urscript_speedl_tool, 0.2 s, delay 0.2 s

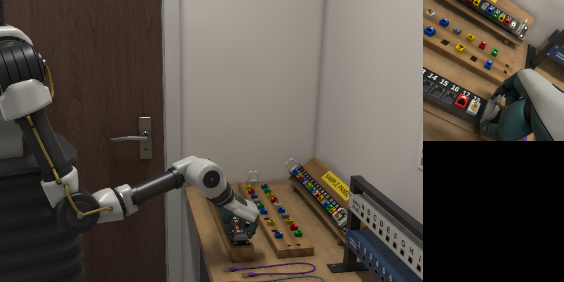R 83 616 1227, -3 98 18, 99 0 16, 20, tips 15 22 124, 15 69 125, 7 45 64, -10 43 57, -21 41 52. Base. Camera 677, 0 28 96, 100 -1 0

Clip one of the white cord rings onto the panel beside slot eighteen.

speedl(in_tool([-0.001, -0.003, 0.007, -0.01, 0.00, 0.00]), a=5)
rq_move(241)
set_thumb([0.000, 0.000, 0.000])
set_index([0.000, 0.000, 0.000])
set_middle([0.000, 0.000, 0.000])
set_ring([0.000, 0.000, 0.000])
set_little([0.000, 0.000, 0.000])
set_base([0.000, 0.000, 0.00])
